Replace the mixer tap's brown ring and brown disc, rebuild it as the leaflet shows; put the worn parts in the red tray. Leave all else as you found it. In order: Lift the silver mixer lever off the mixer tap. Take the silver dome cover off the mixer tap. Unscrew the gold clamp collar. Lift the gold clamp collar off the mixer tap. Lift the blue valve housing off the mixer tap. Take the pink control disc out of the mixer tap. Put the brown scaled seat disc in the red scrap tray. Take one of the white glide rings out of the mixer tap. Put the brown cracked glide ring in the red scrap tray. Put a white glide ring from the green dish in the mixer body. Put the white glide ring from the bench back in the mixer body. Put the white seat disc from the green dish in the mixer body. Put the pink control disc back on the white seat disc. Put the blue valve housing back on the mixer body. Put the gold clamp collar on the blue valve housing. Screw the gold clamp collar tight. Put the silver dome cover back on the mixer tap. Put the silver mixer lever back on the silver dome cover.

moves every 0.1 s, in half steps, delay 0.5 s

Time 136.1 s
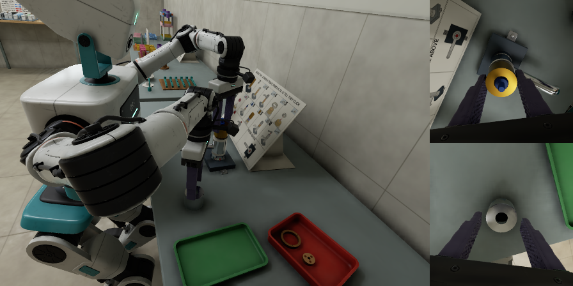C532 R499613377500600500485500401067e480538304 L518593432500600500436500423048e482532498

L500502500500618500500e511522498
L500500500500616500500
L500502500500616500500e510520497
L500500500500618500500e504508498
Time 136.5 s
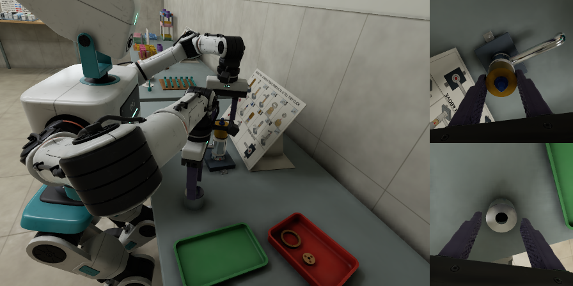C532 R500613377500600500485500401067e480538304 L518593432500600500401500512048e485538499

L500502500500618500500e503506500
L500500500500612500500e497494500
L500500500500588500500
L500500500500560500510
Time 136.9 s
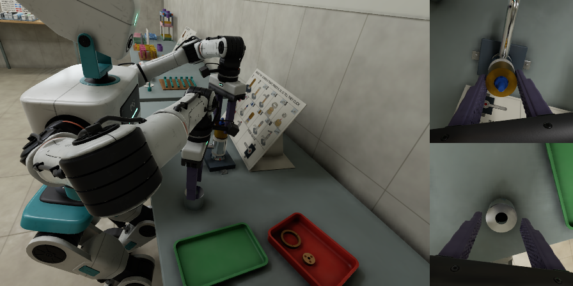C532 R499613377500600500485500401067e480538304 L518593432500600500439500579048e487543499

L499500502500532500508
Le499498502
hold
L500500500
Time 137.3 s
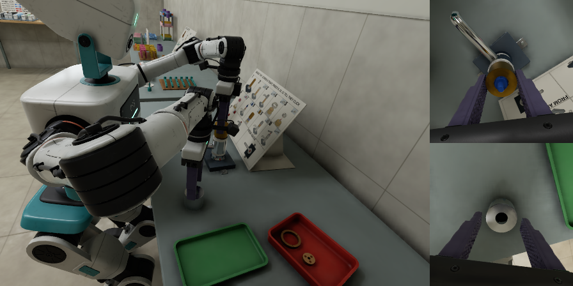C532 R499613377500600500485500401067e480538304 L518593432500600500530500595048e488544498

hold
L500500500500496500500
L500500500500478500500
L500500500500454500500
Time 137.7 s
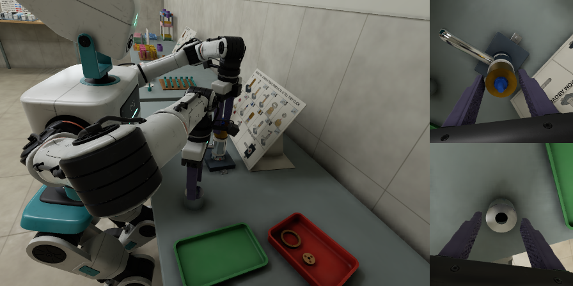C532 R500613377500600500485500401067e480538304 L518593432500600500549500587057e488545498

L500500500500422500500e492482501
L500500500500396500500
L500498500501386498500e487476501
L500500500500384500500
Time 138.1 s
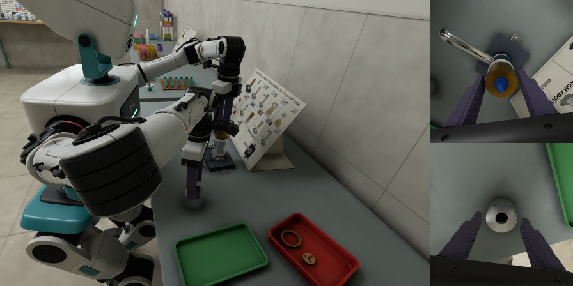C532 R499613377500600500485500401067e480538304 L518593432500600500548500588056e488544498

L500500500500384500500e488476499
L500500500500384500500
L500500500500384500500e485472497
L500500500500382500500
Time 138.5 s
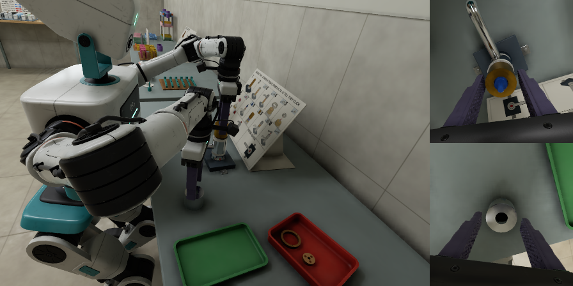C532 R499613377500600500485500401067e480538304 L518593432500600500494500600056e487541499

L500498500500382500500
L500500500500384500500e485474494
L498500499500384500500
L498500499500384500500e483470490
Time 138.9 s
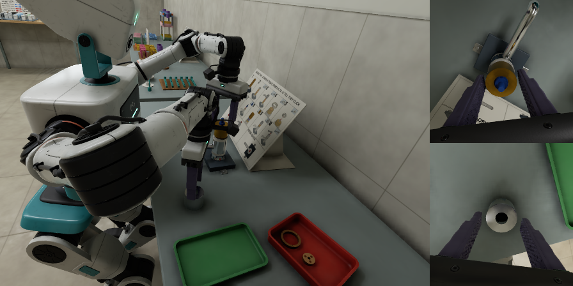C532 R499613377500600500485500401067e480538304 L518593432500600500413500549056e484536498

L500500500500384500500
L500500500500384500500e481470489
L501500498500382500500
L500500500500382500500e479470485
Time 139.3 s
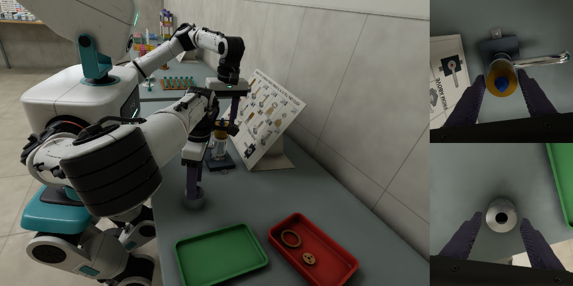C532 R499613377500600500485500401067e480538304 L518593432500600500407500462056e481531497

L500500500498384499500
L500498500498384499500e477472484
L500500500500384500500e487484488
L500500500500384500500e496496495
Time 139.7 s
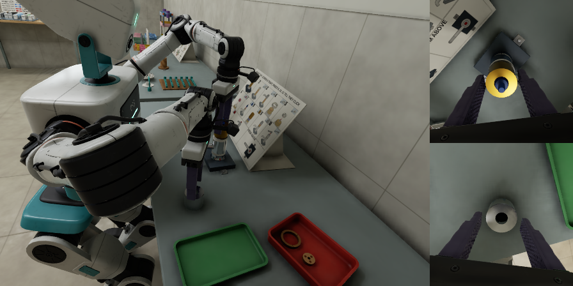C532 R500613377500600500485500401067e480538304 L518593432500600500472500404056e477524495

L500500500499384502500e497496498
L500498500498384499500e498496499
L501500498500384500500
L500502500500388500500
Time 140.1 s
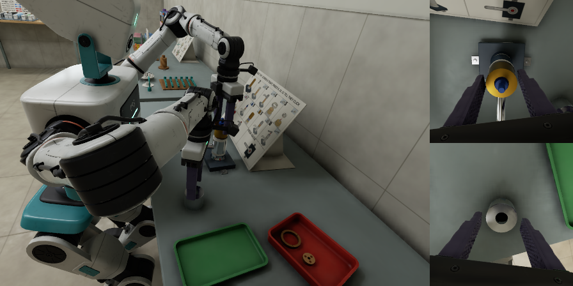C532 R499613377500600500485500401067e480538304 L518593432500600500557500418056e472518491

L500500500500410500500e480478480
L500498500500438500460
L500498500500470500460
L500500500500492500460
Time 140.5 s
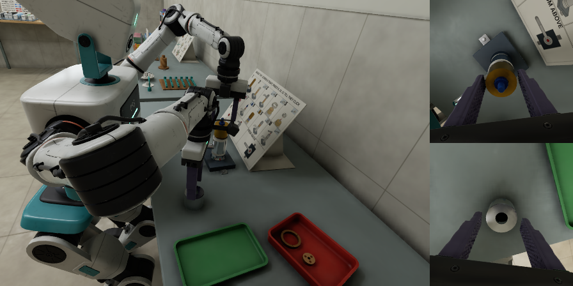C532 R499613377500600500485500401067e480538304 L518593432500600500600500493056e471517490

L500500500
L500500500500500500460
L500500500500500500490
L500500500500500500490
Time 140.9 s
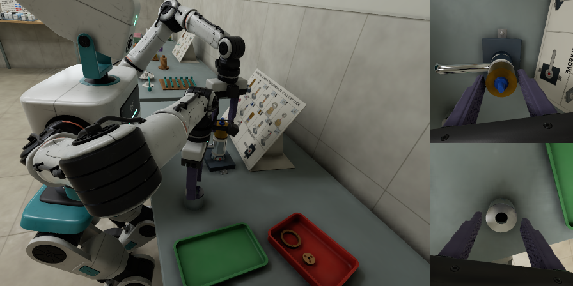C532 R499613377500600500485500401067e480538304 L518593432500600500586500550056e468513487

L500500500500500500490
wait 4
L500500500500522500500
L500500500500548500500
L500500500500580500500e514518518
L500500500500604500500
L500500500500614500500e522528524
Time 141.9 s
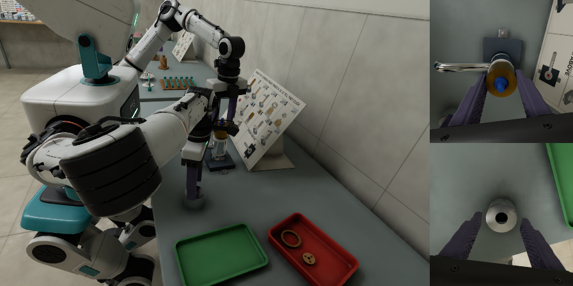C532 R499613377500600500485500401067e480538304 L518593432500600500586500551048e468513486

L500500500498616499500
L500500500500616500500e520530520
L500500500500616500500
L500500500500616500500e518528516
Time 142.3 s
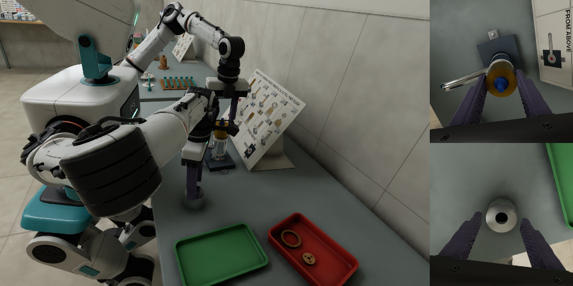C532 R499613377500600500485500401067e480538304 L518593432500600500600500508048e470515489

L500500500500618500500
L500500500500618500500e517526510
L500500500499616502500
L500500500500616500500e517526507
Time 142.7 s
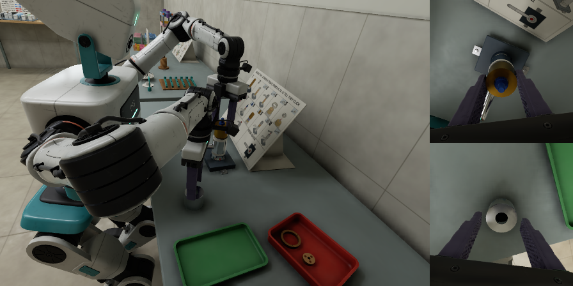C532 R499613377500600500485500401067e480538304 L518593432500600500569500428048e475522494

L500500500500616500500
L500500500500616500500e514524505
L500500500500618500500
L500500500500618500500e513524502
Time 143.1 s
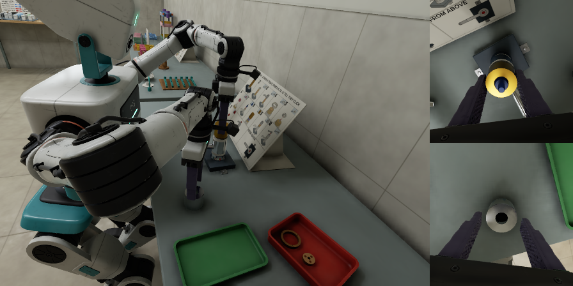C532 R500613377500600500485500401067e480538304 L518593432501600500486500401048e479528497

L500500500500616500500
L500500500500616500500e511520498
L500500500500618500500
L500500500500618500500
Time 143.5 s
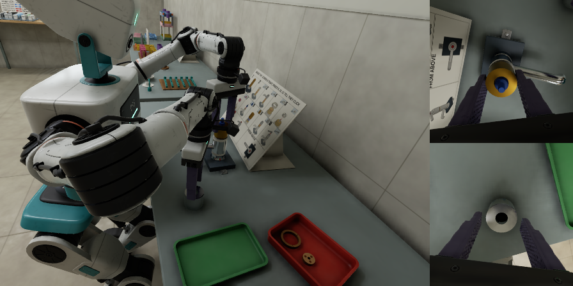C532 R499613377500600500485500401067e480538304 L518593432500600500415500448048e483534498

L500500500500616500500e510520500
L500500500500616500500
L500500500500618500500e501502498
L500500500500618500500e497496500
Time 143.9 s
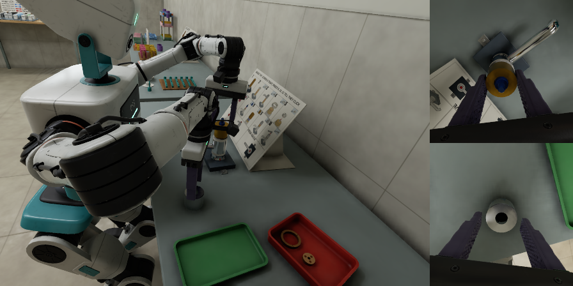C532 R499613377500600500485500401067e480538304 L518593432500600500403500523048e486539499

L500500500500612500500
L502500501500588500500e506512499
L502500501500560500510
L502500501500532500509
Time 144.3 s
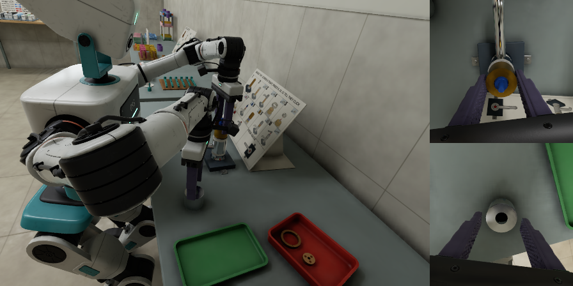C532 R500613377500600500485500401067e480538304 L518593432500600500468500595048e488544499

hold
hold
L500500500500496500500
L498500499500480500500e490476500
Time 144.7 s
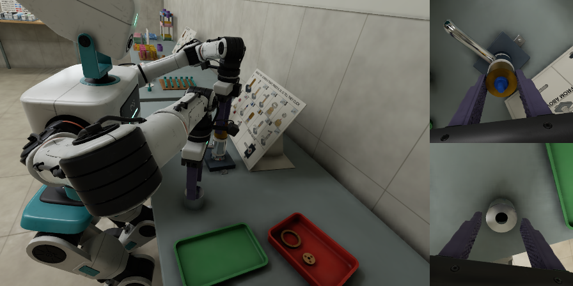C532 R499613377500600500485500401067e480538304 L518593432500600500541500591048e489545498

L498500499500458500500
L500500500500424500500e486476505
L500500500500396500500
L500500500500386500500e487474501
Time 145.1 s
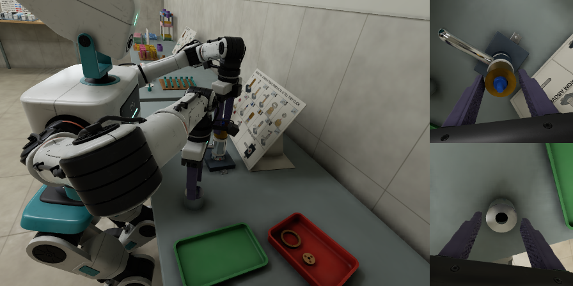C532 R499613377500600500485500401067e480538304 L518593432500600500549500587057e489546498

L500500500500384500500
L499500502500382500500e487476498
L500500500500382500500
L500498500500384500500e486474495
